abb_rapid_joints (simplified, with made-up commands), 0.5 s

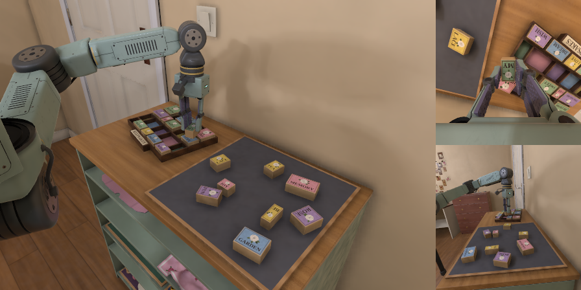R joints -51 104 80 98 73 100 126, 717 7 97, -6 1 -100, -8 100 1, 27. Torso joints 577. Base. Camera 107 -429 494, 73 42 -53, 50 -87 0
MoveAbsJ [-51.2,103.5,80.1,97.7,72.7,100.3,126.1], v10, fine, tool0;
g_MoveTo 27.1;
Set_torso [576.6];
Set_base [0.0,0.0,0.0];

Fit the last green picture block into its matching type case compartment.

MoveAbsJ [-57.4,102.9,81.3,103.9,73.0,100.5,157.2], v150, fine, tool0;
g_MoveTo 17.3;
Set_base [-0.1,0.0,0.0];
